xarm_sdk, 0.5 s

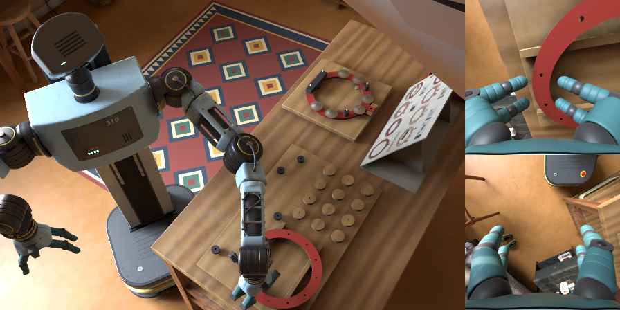R 355 -243 214, 0 0 -100, 0 100 0, 112, tips 19 -66 131, 19 66 131, -19 66 131, -19 -66 131. L 611 220 35, 0 -1 -100, -35 94 -1, 38, tips 19 27 111, 19 -27 111, -19 -27 111, -19 27 111. Base. Camera 989 82 1248, -56 18 -81, 40 92 -7
right.set_servo_cartesian([355.5, -242.6, 214.0, 180.0, -0.1, -180.0])
right.set_gripper_position(850)
right.move_thumb(18.6, -65.9, 131.1)
right.move_index(18.6, 65.7, 131.2)
right.move_middle(-18.6, 65.7, 131.2)
right.move_ring(-18.6, -65.7, 131.2)
left.set_servo_cartesian([611.2, 220.1, 34.8, -179.7, -0.3, -159.6])
left.set_gripper_position(286)
left.move_thumb(18.5, 27.0, 111.3)
left.move_index(18.6, -26.8, 111.2)
left.move_middle(-18.6, -26.6, 111.2)
left.move_ring(-18.6, 27.0, 111.3)
base.move(0.0, 0.0, 0.0)

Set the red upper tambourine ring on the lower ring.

right.set_servo_cartesian([355.4, -242.4, 214.1, 179.9, -0.1, -180.0])
right.move_thumb(18.6, -65.8, 131.2)
left.set_servo_cartesian([610.4, 219.0, 7.7, -179.7, -0.3, -159.5])
left.set_gripper_position(287)
left.move_thumb(18.5, 27.3, 111.4)
left.move_index(18.6, -26.4, 111.2)
left.move_middle(-18.6, -27.7, 111.1)
left.move_ring(-18.6, 26.9, 111.3)
base.move(-0.2, 0.1, 0.0)
